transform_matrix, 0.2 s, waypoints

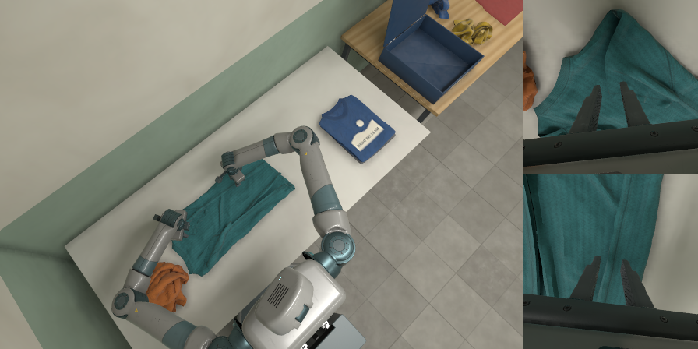R 629 -222 861, 0 0 -100, 100 -4 0, 37. L 596 117 861, 0 0 -100, 66 -75 0, 34. Base. Camera 131 36 2425, 26 -23 -94, -67 -74 -1
right matrix: 0.040 0.999 -0.003 0.629 0.999 -0.040 0.004 -0.222 0.004 -0.003 -1.000 0.861; gripper: 0.037
left matrix: 0.747 0.665 0.000 0.596 0.665 -0.747 -0.001 0.117 0.000 0.001 -1.000 0.861; gripper: 0.034
base: 0.000 0.000 0.000

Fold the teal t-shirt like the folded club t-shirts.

right matrix: 0.014 1.000 -0.002 0.632 1.000 -0.014 0.006 -0.220 0.006 -0.003 -1.000 0.857
left matrix: 0.711 0.703 -0.001 0.598 0.703 -0.711 -0.001 0.119 -0.001 0.000 -1.000 0.858
